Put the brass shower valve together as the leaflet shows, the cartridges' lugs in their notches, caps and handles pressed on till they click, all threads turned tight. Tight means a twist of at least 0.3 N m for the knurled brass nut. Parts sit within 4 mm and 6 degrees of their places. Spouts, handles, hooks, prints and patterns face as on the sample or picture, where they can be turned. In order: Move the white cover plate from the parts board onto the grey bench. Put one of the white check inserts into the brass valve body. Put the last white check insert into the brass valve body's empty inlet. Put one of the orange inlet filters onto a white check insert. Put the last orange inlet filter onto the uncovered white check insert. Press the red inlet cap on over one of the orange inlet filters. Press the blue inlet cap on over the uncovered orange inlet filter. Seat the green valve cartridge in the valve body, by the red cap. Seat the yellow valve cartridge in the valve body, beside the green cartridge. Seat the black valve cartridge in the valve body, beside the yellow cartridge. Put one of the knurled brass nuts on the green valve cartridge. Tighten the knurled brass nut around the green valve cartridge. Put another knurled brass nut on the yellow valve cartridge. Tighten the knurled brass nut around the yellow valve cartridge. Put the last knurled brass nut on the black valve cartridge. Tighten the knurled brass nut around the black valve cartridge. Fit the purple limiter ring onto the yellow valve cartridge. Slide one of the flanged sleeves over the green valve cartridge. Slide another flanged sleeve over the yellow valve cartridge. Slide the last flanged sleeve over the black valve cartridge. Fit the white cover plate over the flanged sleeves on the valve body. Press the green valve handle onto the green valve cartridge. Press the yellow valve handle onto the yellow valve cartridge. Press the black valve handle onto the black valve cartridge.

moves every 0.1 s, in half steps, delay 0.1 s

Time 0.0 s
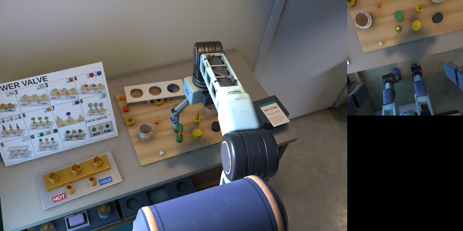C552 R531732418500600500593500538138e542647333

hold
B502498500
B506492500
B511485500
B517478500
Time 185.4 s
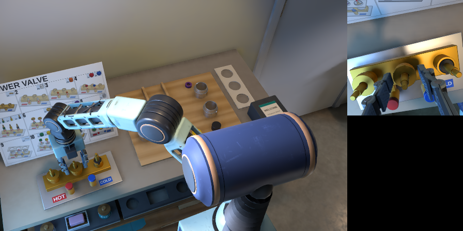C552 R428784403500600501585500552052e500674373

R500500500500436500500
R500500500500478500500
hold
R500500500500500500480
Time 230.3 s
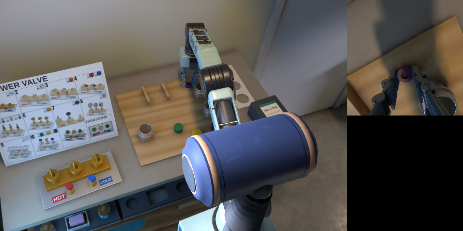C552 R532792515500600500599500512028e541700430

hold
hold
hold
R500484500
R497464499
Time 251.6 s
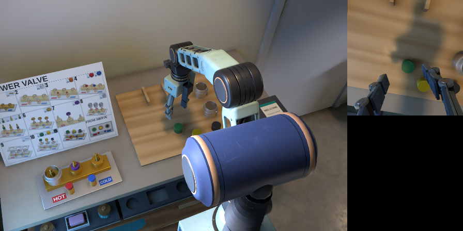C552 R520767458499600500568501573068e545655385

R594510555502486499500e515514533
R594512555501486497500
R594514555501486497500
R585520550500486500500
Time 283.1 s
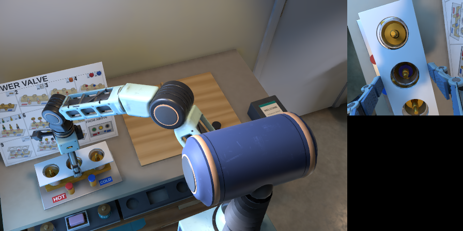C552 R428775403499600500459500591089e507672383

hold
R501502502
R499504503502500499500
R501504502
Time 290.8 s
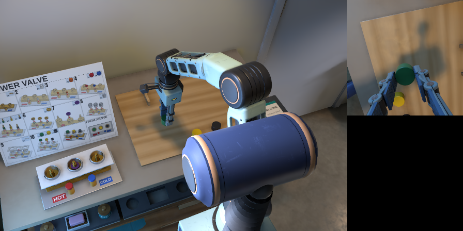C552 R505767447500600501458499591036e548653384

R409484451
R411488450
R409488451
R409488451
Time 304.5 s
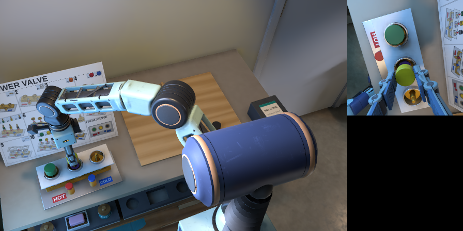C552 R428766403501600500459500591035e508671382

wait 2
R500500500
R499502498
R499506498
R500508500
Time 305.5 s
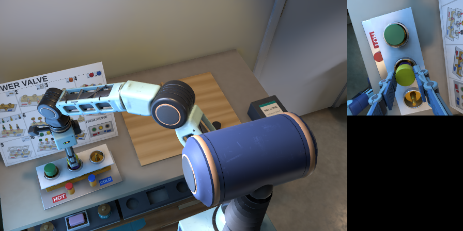C552 R428768403500600500459500591035e508671382

R500510500
R500510500
R500510500
R500512500
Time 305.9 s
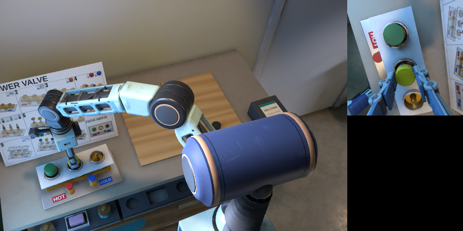C552 R428770403500600500459500591035e508672382

R500512500
R500512500
R500518500
R500522500
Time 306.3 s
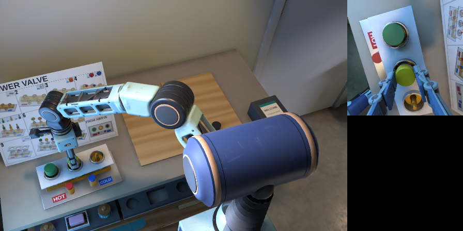C552 R428771403500600500459500591035e507672383

R500528500
R500532500
R500538500
R500542500
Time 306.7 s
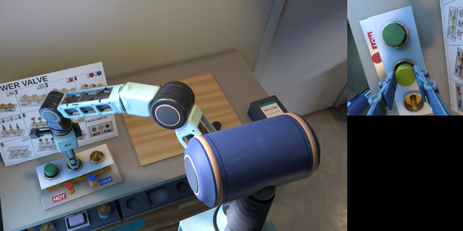C552 R428771403500600501459499591035e507672383

R500546500
R500550500
R498504501
hold
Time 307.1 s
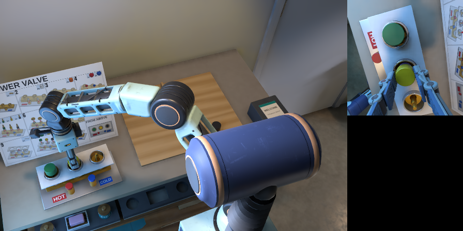C552 R428771403500600500459500591035e507673383

hold
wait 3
R500502500
R500500500
hold
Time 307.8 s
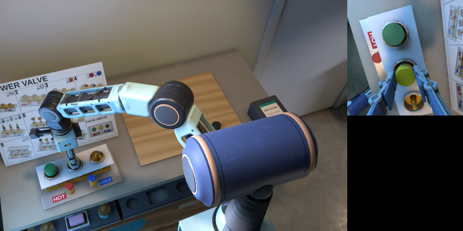C552 R428771403500600500459500591035e507672383

hold
R500500500500500500513
hold
hold
hold
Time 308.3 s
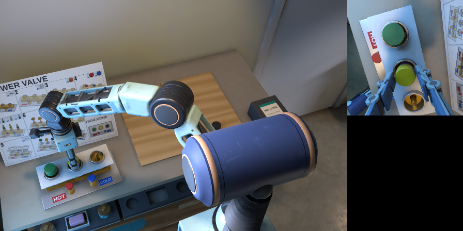C552 R428771403500600500459500591048e507672383

R500492500500500500505
R503476501
R521462509
R552458522
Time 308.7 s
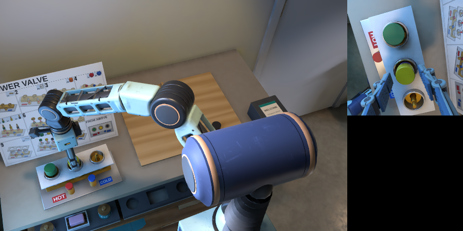C552 R428769403500600500459500591054e508671382

R581468534
R597482543
R602492543
R604496544
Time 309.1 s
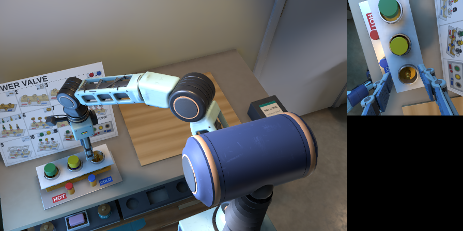C552 R443762410500600500459500591054e521662382

R602496543
R604496544
R602498543
R602502543
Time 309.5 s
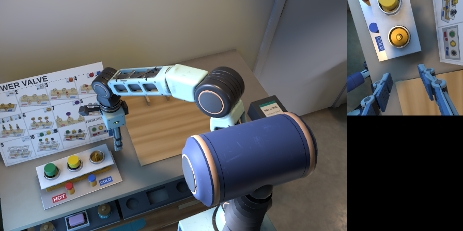C552 R466761419500600500459500591054e535655379

R602504545
R604506544
R600508544
R602512543
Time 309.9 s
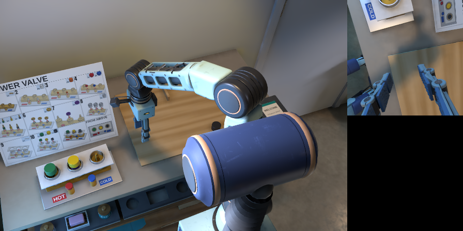C552 R488762428500600500458500591054e545651376

R602514543
R602518543
R602522543
R600524544
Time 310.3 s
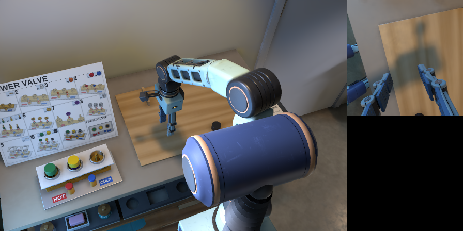C552 R510765438500600500458500591054e552650375

R599524542
R599524542
R601528541
R600528544
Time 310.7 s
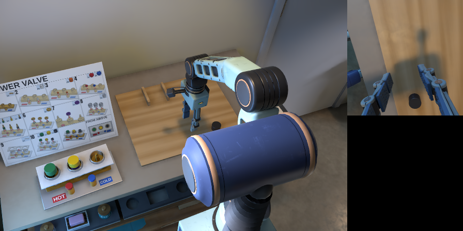C552 R532770447500600500458500591054e556651379

R597528543
R591532539
R572536529
R537536517
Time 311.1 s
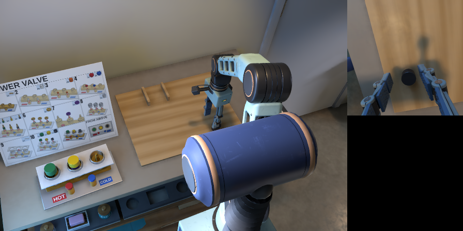C552 R553777456500600500458500591054e561654387

R511528506
R500516500
R499504498
hold
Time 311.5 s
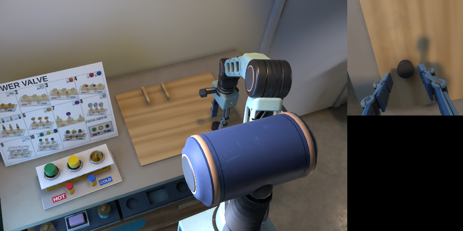C552 R558783458500600500458500591054e563656391

hold
R499510503
R499520503
R499528503
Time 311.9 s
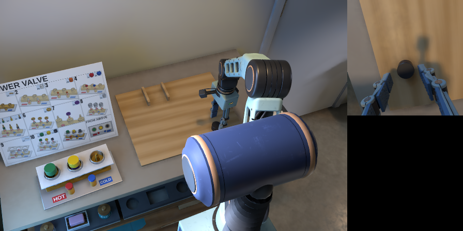C552 R558784458500600500459500591054e563656392

R500530500
R500524500
R500514500
R500506500
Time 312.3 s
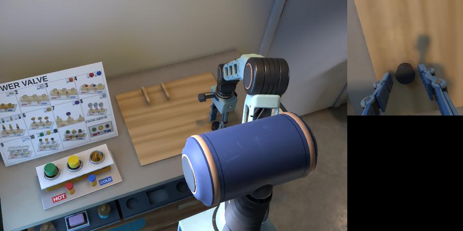C552 R558790458500600500459500591054e563658396

hold
hold
R500500500500500500472
hold
hold
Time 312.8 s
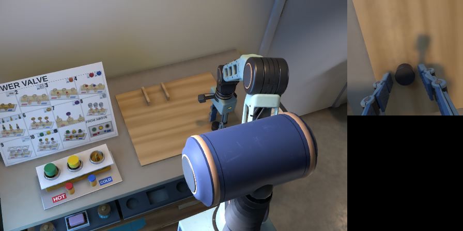C552 R558790458500600500459500591054e563658396

hold
hold
hold
hold
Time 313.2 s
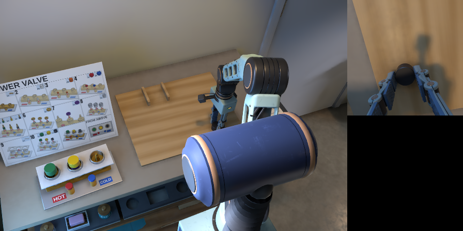C552 R558790458500600500459500591036e563658396

hold
hold
hold
R499484498
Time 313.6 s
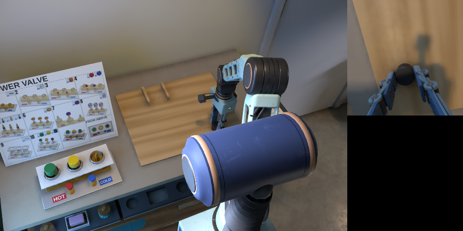C552 R558790458500600500459500591035e563658396

R494466496
R471450488
R443446478
R422450467
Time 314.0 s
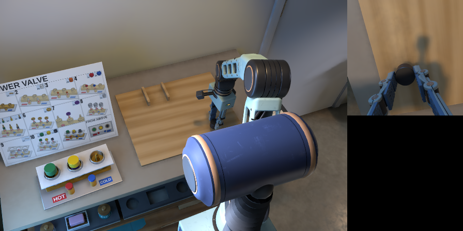C552 R554782456500600500459500591035e562656391

R411460463
R410464463
R407462462
R406462460
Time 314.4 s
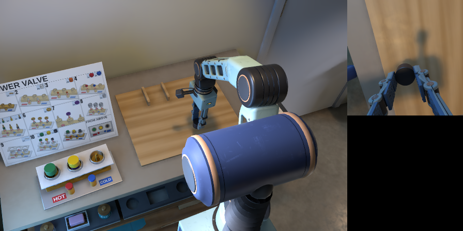C552 R535773448501600500459500591035e557652382

R409466461
R407468462
R407472462
R404476461
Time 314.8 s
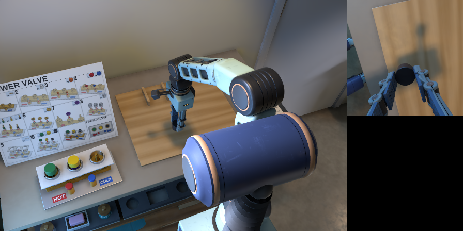C552 R515766440501600500459500591035e553650376

R402478460
R401482458
R402486460
R404492459
